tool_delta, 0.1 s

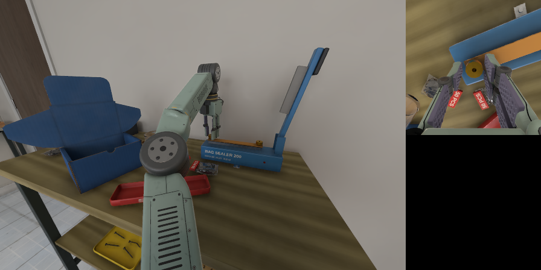R 36 203 574, 5 99 9, 75 2 -66, 34. Base. Camera 1386, 0 35 94, 100 0 0

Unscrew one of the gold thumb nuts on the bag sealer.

R500500500500500558500 B500500500
